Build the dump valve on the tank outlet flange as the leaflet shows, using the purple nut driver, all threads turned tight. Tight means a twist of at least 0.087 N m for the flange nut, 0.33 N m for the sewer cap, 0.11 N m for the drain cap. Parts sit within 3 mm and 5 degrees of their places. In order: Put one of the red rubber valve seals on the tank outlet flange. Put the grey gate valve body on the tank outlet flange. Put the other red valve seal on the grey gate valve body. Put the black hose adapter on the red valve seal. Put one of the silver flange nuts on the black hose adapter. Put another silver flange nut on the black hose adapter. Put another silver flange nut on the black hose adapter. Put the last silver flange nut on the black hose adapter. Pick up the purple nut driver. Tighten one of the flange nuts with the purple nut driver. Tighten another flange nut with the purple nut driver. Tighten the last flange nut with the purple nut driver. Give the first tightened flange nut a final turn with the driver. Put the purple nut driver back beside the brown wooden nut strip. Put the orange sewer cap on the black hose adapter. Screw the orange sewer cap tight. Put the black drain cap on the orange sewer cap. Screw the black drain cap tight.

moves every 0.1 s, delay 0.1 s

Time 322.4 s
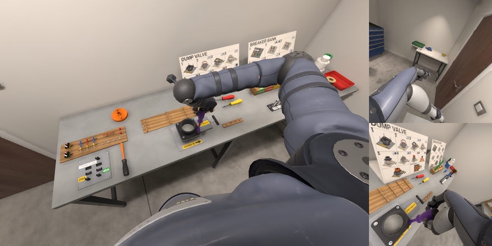C558 R519625344500600498575501567020t516528624i524561625m505565625r489543556l478542551e578564334 L374539276435554554564500577096t515512623i521394624m504394625r487393622l472396602e395487202 E478557

R500499497501446501500t502526491
R500499497501445500500
R500499497500446500500e550487471
R500499498500446501500
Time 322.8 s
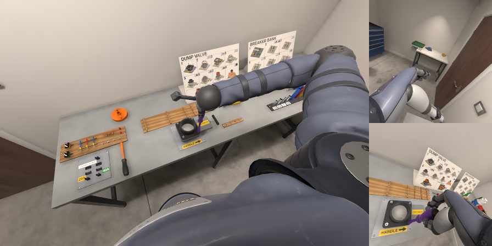C557 R519624344502600499506501600020t515528624i524561625m505565625r489543556l478542551e593557329 L374538276435554554564500577096t515512623i521394624m504394625r487393622l472396602e395487202 E478557

R500499499500447501500
R501499498500450501500t502525492m500486494
R501499498500456501500e523490477 Le501500500
R501499499500461502500
